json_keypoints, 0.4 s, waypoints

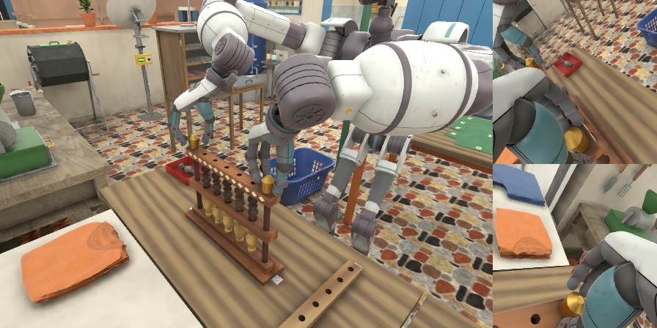R 788 -226 286, -1 -1 -100, 69 -73 0, 40, tips 21 28 153, 33 88 154, 9 89 154. L 819 74 285, -1 2 -100, 32 95 2, 41, tips 21 -27 154, 33 -88 154, 9 -89 155. Base. Camera 1247 396 623, -65 -59 -49, -67 74 0
{"right": {"points": [788.8, -224.5, 405.7, 767.1, -204.0, 285.6, 808.6, -248.0, 285.8], "thumb": [21.2, 27.6, 153.0], "index": [33.3, 88.1, 154.1], "middle": [8.9, 88.9, 154.0]}, "left": {"points": [819.7, 71.0, 404.6, 828.5, 102.6, 285.2, 809.1, 44.9, 284.0], "thumb": [21.0, -27.2, 153.5], "index": [33.5, -88.3, 154.1], "middle": [9.2, -88.7, 154.6]}, "base": [0.0, 0.0, 0.000]}

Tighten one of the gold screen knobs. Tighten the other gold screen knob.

{"right": {"points": [787.5, -226.6, 405.8, 757.1, -223.8, 285.9, 817.4, -229.3, 285.7], "thumb": [21.2, 27.8, 153.0], "index": [33.3, 88.4, 154.2], "middle": [8.9, 88.7, 154.0]}, "left": {"points": [818.2, 71.0, 405.2, 806.3, 99.5, 285.3, 830.0, 43.7, 285.0], "thumb": [20.9, -27.4, 153.6], "index": [33.3, -88.2, 154.1], "middle": [9.3, -88.5, 154.7]}, "base": [0.0, -0.1, 0.000]}
